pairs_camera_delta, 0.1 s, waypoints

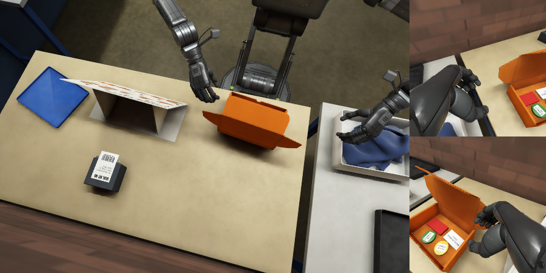R 42 -170 895, 52 35 78, -6 92 -38, 40, tips 15 21 124, 21 75 125, 4 77 125, -12 79 122, -27 81 109. L 469 -34 820, -49 12 87, 33 -89 31, 47, tips 15 -17 124, 21 -78 125, 4 -79 125, -13 -79 122, -27 -81 109. Base. Camera 1818, -2 -32 -95

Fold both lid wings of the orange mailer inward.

R: position x=-42 y=+42 z=-39 rotation rx=+2.6 ry=+7.9 rz=+11.4 grip=+5 thumb thumb_x=+0 thumb_y=-4 thumb_z=+0 index index_x=+0 index_y=+1 index_z=+0 middle middle_x=+0 middle_y=-1 middle_z=+0 ring ring_x=+0 ring_y=-2 ring_z=+0 little little_x=+0 little_y=-2 little_z=+0 | L: position x=-68 y=+27 z=-17 rotation rx=+0.0 ry=-0.2 rz=-0.1 grip=-1 thumb thumb_x=+0 thumb_y=+1 thumb_z=+0 index index_x=+0 index_y=+1 index_z=+0 middle middle_x=+0 middle_y=+1 middle_z=+0 ring ring_x=+0 ring_y=+1 ring_z=+0 little little_x=+0 little_y=+1 little_z=+0 | base forward=+0 left=+0 turn_left=+0.0
